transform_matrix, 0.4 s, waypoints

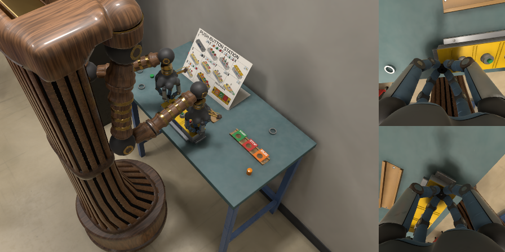R 388 -306 80, 0 1 -100, -94 35 0, 18, tips 0 -19 178, 18 0 178, 0 18 179, -20 0 178. L 417 -45 102, 0 1 -100, 53 -85 -1, 19, tips 0 19 178, 18 0 179, 0 -19 178, -20 1 178. Base. Camera -389 -1063 1458, 43 45 -78, 73 -68 1
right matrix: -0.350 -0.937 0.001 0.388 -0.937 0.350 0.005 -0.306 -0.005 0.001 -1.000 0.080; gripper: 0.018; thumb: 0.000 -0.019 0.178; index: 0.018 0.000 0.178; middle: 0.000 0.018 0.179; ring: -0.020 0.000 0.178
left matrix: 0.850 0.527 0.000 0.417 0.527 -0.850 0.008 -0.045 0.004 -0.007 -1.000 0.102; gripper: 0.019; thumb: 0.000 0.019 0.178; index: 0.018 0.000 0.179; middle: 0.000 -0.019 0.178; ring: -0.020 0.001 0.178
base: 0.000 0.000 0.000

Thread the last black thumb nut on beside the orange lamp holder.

right matrix: -0.350 -0.937 0.000 0.388 -0.937 0.350 0.004 -0.307 -0.004 0.001 -1.000 0.080; gripper: 0.004; thumb: -0.001 -0.008 0.172; index: 0.004 0.000 0.170; middle: 0.001 0.000 0.169; ring: -0.003 0.000 0.168
left matrix: 0.826 0.564 -0.007 0.411 0.564 -0.826 0.002 -0.051 -0.005 -0.006 -1.000 0.101; gripper: 0.004; thumb: 0.000 0.008 0.172; index: 0.001 -0.002 0.169; middle: -0.001 -0.002 0.169; ring: -0.004 0.002 0.170
